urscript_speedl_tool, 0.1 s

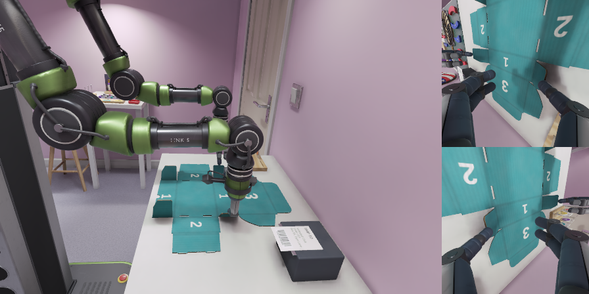R 55 393 581, -6 76 64, -8 -65 76, 71, tips 0 -47 145, 12 41 147, -12 41 147. L 29 392 816, 8 76 -64, -8 65 76, 71, tips 0 47 145, 12 -41 146, -12 -41 146. Base. Camera 1304, 3 39 92, 100 -7 0

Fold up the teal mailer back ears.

speedl(in_tool([0.005, 0.047, 0.062, -0.33, -0.03, -0.03]), a=5) # right
rq_move(132) # right
set_thumb([0.000, 0.010, 0.005]) # right
set_index([0.000, -0.022, 0.000]) # right
set_middle([0.000, -0.022, 0.000]) # right
speedl(in_tool([0.000, -0.050, 0.063, 0.31, -0.05, 0.07]), a=5) # left
rq_move(133) # left
set_thumb([0.000, -0.019, 0.004]) # left
set_index([0.000, 0.022, 0.000]) # left
set_middle([0.000, 0.022, 0.000]) # left
set_base([0.000, 0.000, 0.00])
